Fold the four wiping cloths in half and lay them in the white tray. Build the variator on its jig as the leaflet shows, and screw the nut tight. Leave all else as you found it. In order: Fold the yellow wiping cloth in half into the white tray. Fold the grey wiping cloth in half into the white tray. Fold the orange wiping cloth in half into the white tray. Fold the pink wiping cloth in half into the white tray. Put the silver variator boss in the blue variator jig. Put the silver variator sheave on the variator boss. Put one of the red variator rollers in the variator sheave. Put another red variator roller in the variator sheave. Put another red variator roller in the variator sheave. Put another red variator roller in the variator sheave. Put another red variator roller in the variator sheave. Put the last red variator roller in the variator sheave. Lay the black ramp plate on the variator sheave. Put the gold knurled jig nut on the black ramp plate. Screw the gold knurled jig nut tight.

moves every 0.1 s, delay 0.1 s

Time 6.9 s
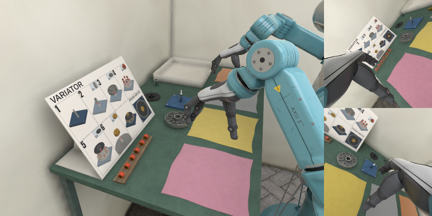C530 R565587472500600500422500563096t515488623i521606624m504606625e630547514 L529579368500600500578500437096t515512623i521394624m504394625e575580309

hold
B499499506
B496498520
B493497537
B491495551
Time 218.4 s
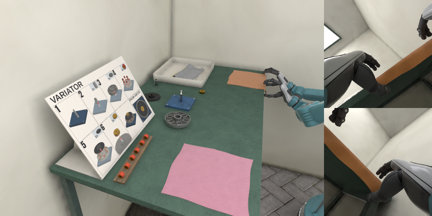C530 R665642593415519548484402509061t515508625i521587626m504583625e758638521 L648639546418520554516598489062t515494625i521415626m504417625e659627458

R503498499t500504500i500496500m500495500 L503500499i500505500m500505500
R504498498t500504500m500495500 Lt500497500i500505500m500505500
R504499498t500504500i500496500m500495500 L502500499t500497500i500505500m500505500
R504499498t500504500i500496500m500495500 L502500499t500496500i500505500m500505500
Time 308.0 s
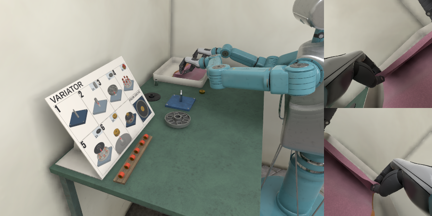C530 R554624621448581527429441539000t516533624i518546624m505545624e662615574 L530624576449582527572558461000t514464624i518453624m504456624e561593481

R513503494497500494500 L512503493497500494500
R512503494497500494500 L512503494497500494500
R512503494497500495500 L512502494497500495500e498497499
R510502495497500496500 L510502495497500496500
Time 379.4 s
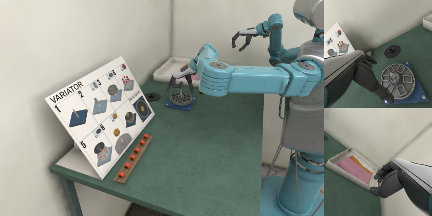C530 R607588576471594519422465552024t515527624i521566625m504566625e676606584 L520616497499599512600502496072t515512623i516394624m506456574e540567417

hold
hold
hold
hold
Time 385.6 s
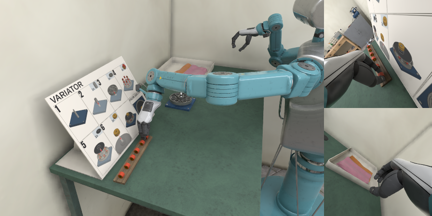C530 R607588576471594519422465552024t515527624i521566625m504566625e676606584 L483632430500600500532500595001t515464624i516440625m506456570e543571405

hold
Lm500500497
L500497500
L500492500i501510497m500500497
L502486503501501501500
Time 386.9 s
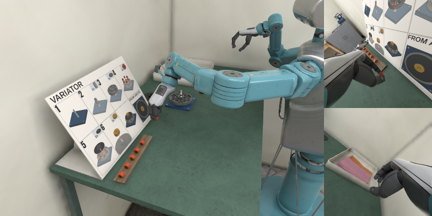C530 R607588576471594519422465552024t515527624i521566625m504566625e676606584 L494620447494599514554491583001t515464624i516440625m507456563e546568398

L520497531504515502500
L520498531502514501500e497495507
L520498531501513501500
L519499531499513500500
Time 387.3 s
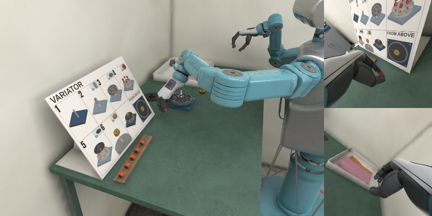C530 R607588576471594519422465552024t515527624i521566625m504566625e675606584 L503618460495598520571490569001t515464624i516440625m507456563e546567398

L519499531498513500500
L519499531498513499500
L520499531497512499500
L520500531496512499500e493492526
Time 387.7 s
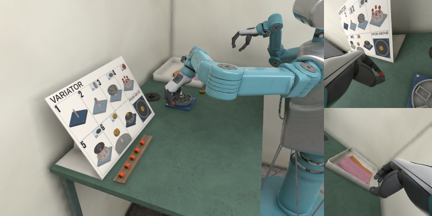C530 R607588576471594519422465552024t515527624i521566625m504566625e675606584 L511618473498598518583492555001t515464624i516440625m507456563e544565405

L519500531496511499500e494490528
L519500532495509500500
L521502534493508500500
L519506532492506500500
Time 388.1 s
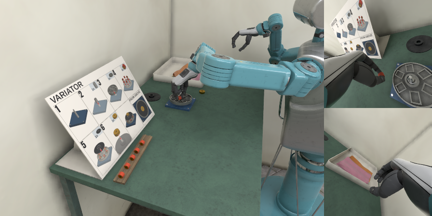C530 R607588576471594519422465552024t515527624i521566625m504566625e676606584 L520618486501599510590495542001t515464624i516440625m507456563e541562418

L515509525492504501500
L510511515494503501500
L504512506
L501510501
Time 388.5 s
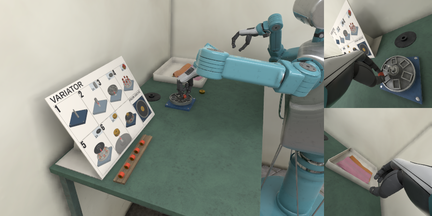C530 R607588576471594519422465552024t515527624i521566625m504566625e676606584 L526622495500600500593500537001t515464624i516440625m507456563e540561433

hold
hold
hold
L499501500
L499502501
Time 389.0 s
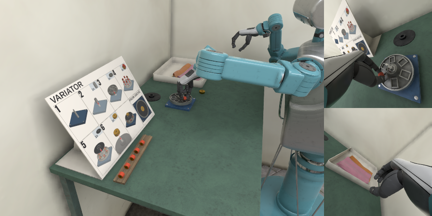C530 R607588576471594519422465552024t515527624i521566625m504566625e676606584 L526624495500600500593500537001t515464624i516440625m507456563e540563434

L500503501
L500503500e500499501
L500504500e500499500
L500503500e500500500
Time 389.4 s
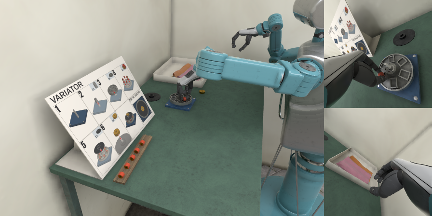C530 R607588576471594519422465552024t515527624i521566625m504566625e675606584 L526625495500600500593500537001t515464624i516440625m507456563e540563434

L500503500e500501500
L500504500e500501501
L500504500
L500503500
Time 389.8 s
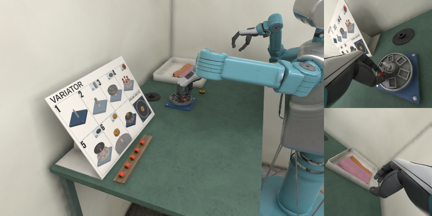C530 R607588576471594519422465552024t515527624i521566625m504566625e676606584 L526627495500600500593500537001t515464624i516440625m507456563e540563434

L500502500
hold
hold
L500500500
hold
hold
Lt502491497m500499500
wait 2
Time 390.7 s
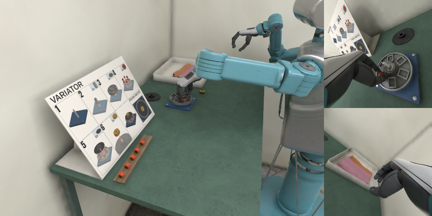C530 R607588576471594519422465552024t515527624i521566625m504566625e676606584 L526627495500600500593500537001t515464624i516440625m507456563e540563434

Lt501495499i501505499
Lt499500500i500500501m500501500
Lt500501500i500499500
Lt500502500i500498500
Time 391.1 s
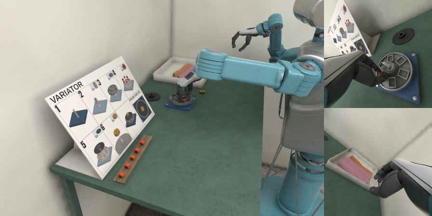C530 R607588576471594519422465552024t515527624i521566625m504566625e676606584 L526627495500600500593500537002t516465624i516440626m507455563e540563434

Lt500502500i500498499
Lt500503500i500497500
Lt500504500i500496500
Lt500503500i500498500
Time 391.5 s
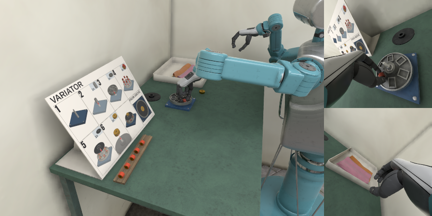C530 R607588576471594519422465552024t515527624i521566625m504566625e676606584 L526627495500600500593500537006t515467624i516437625m507456563e540563434

Lt500503500m500500505
Li499500500m500500506
L500497500m500499507
L500491500m500500506
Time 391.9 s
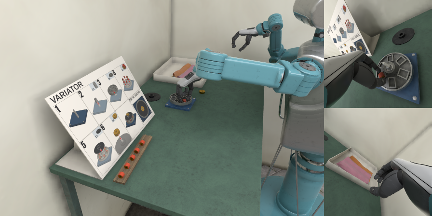C530 R607588576471594519422465552024t515527624i521566625m504566625e676606584 L526627495500600500593500537010t515471624i516435625m507457567e540563434

L499486496501499500500m499500505
L495484491503498499500
L489485482506497499500m500500502
L484488472508496499500
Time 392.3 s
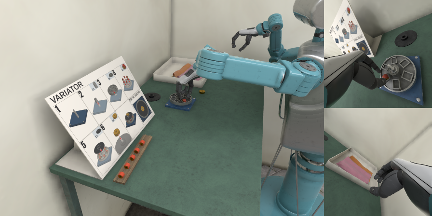C530 R607588576471594519422465552024t515527624i521566625m504566625e676606584 L525622494500600502592499538011t515471624i515435626m506457573e540561431

L481493466507494500500m500500501
L480497465506492500500
L481500467505491500500e507505468
L481500467504489501500e508503471
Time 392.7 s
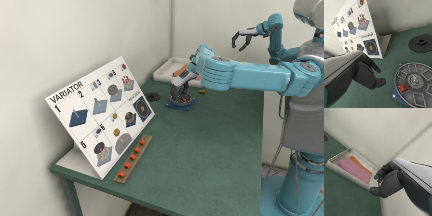C530 R607588576471594519422465552024t515527624i521566625m504566625e676606584 L517619481501599513589494546011t515471624i515435626m506457574e541563414

L481500467504488501500
L481500466503488500500
L481501466502487500500
L481500467502487500500
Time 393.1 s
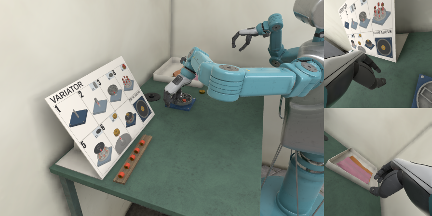C530 R607588576471594519422465552024t515527624i521566625m504566625e676606584 L509619467498598518580491559011t515471624i515435626m506457574e545566402

L481500467501487500500
L481500467500487499500
L480501468499487499500
L480502468498486499500
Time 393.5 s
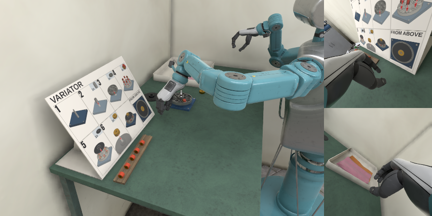C530 R607588576471594519422465552024t515527624i521566625m504566625e676606584 L500619453495598520567489574011t515471624i515435626m506457574e548568395

L481503467497485498500
L481504468495485498500e498497503
L480505469494486498500
L480505470494487498500
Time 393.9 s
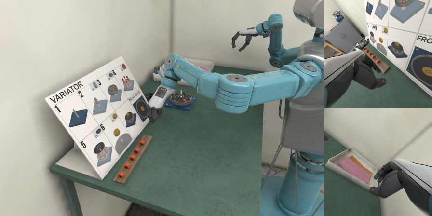C530 R607588576471594519422465552024t515527624i521566625m504566625e676606584 L491620439494599514549491587011t515471624i515435626m506457574e548569394

L481508469494489497500
L482510470493492496500
L484514475494494496500
L489519484496497497500
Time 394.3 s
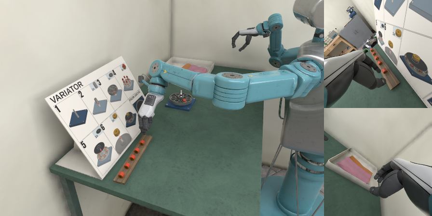C530 R607588576471594519422465552024t515527624i521566625m504566625e676606584 L483623426497600504534497594011t515471624i515435626m506457574e546569398

L494520492497499499500
L498517497
L500511499500500500500
L501505500
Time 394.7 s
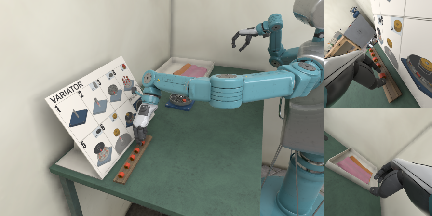C530 R607588576471594519422465552024t515527624i521566625m504566625e676606584 L480631421500600500531500595011t515471624i515435626m506457574e545571401

hold
hold
hold
Lt500495500i501506500
hold
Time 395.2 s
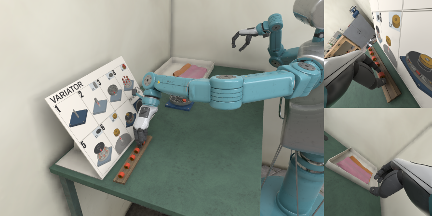C530 R607588576471594519422465552024t515527624i521566625m504566625e676606584 L480632421500600500531500595011t515471624i515435626m506457574e545571401

Lt500495500i501506500
Lt500495500i500506500
Lt500499500i500502500
Lt500496499i500505498
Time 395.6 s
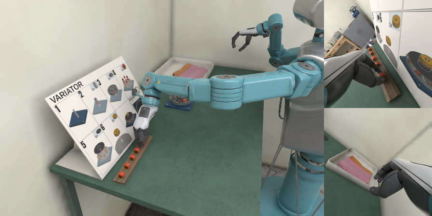C530 R607588576471594519422465552024t515527624i521566625m504566625e676606584 L480632421500600500531500595003t515467625i516440626m506457574e545571401

Lt500492497i501508496m500500497
Lt501489496i502511496
Li502510497m500500497
Lm500500497
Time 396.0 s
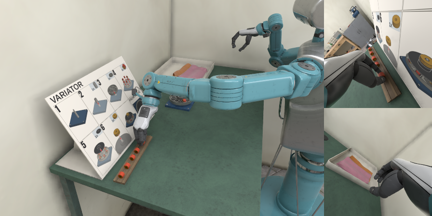C530 R607588576471594519422465552024t515527624i521566625m504566625e676606584 L480632421500600500531500595002t515466624i516442625m506456572e545571401

L500497500m500500497
L500492500m500500497
L501487502500500501500
L503485507501502502500m500500497
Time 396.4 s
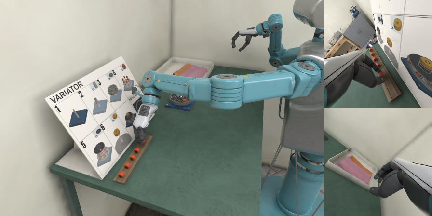C530 R607588576471594519422465552024t515527624i521566625m504566625e676606584 L480630421500600500531500595002t515466624i516442626m506456568e545571400

L506484514503504503500e503493494
L509483521505505503500e504493493
L512484526505507503500i501511496m500500497e503494495
L513486530505509503500
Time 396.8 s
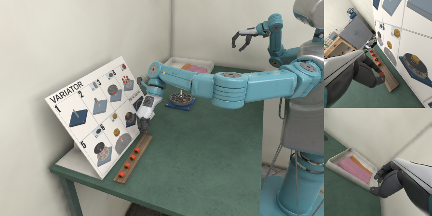C530 R607588576471594519422465552024t515527624i521566625m504566625e676606584 L483623428496600505537496593002t515466624i516442626m506456566e546569398

L514486533505510503500
L516487536505511503500i502510497m500499498
L516488539505512502500
L517490540505513502500
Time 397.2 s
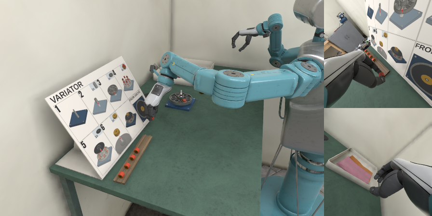C530 R607588576471594519422465552024t515527624i521566625m504566625e676606584 L490617443493599513551492585002t515466624i516442625m506455563e547567397

L517492541504513502500
L516494540503513501500e495494512
L516496540501512500500e494490517
L516497539500512500500
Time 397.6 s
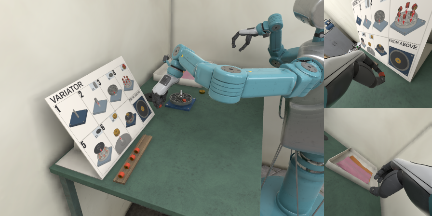C530 R607588576471594519422465552024t515527624i521566625m504566625e676606584 L497614460494598519567490574002t515466624i516442626m506455562e545565401

L516497540499512500500
L516499541498511500500
L516499542498511500500
L516499541497511500500
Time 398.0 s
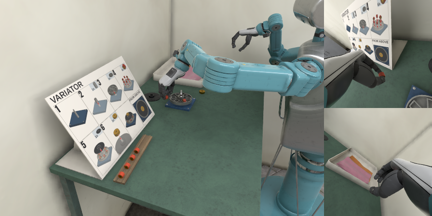C530 R607588576471594519422465552024t515527624i521566625m504566625e676606584 L504613478496598518578492561002t515466624i516442626m506455562e542562412

L516499539496511499500e496492533
L515499538496510499500e498490534
L514499536497509499500
L513499533496508500500
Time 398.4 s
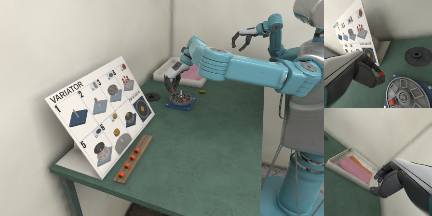C530 R607588576471594519422465552024t515527624i521566625m504566625e676606584 L511613494500599513587494549002t515466624i516442626m506455562e540559426

L512501530496507500500
L511503528495506500500
L510505525495505500500
L509507522495504501500
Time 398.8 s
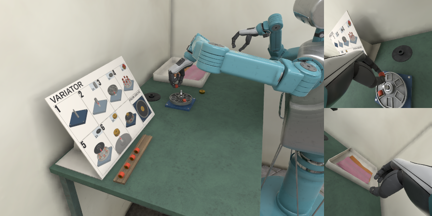C530 R607588576471594519422465552024t515527624i521566625m504566625e676606584 L517614506501600505591497540002t515466624i516442626m506455562e541558440

L507510516496503501500
L504512509
L501512503t502490497
L500512500e500502503
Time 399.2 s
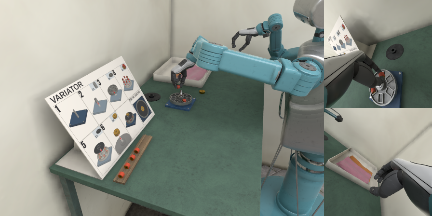C530 R607588576471594519422465552024t515527624i521566625m504566625e676606584 L519618512500600501593500537002t515466624i516442626m506455562e543560448

L500513500
L500513501500500500500
L500512500
hold
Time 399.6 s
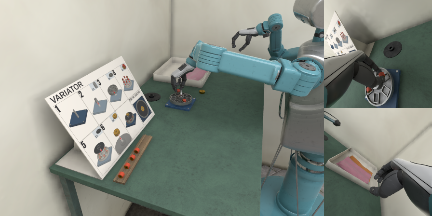C530 R607588576471594519422465552024t515527624i521566625m504566625e676606584 L519624512500600500593500537002t516466624i516442626m506455562e542562449

hold
hold
L499501499
L499502499
L499503499
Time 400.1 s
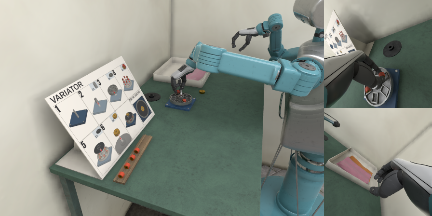C530 R607588576471594519422465552024t515527624i521566625m504566625e676606584 L519624512500600501593500537002t516466624i516442626m506455562e542563449

L499503500
L500503500
L500503500
L500503500
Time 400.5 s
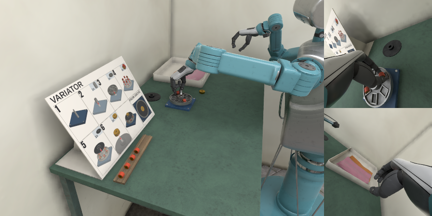C530 R607588576471594519422465552024t515527624i521566625m504566625e676606584 L519626512500600501593500537002t516466624i516442626m506455562e542563449

L500503500
L500503500
L500503500
L500503500
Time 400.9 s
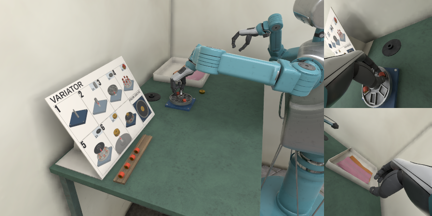C530 R607588576471594519422465552024t515527624i521566625m504566625e676606584 L519627512500600501593500537002t516466624i516442626m506455562e542564449

L500500500
hold
hold
hold
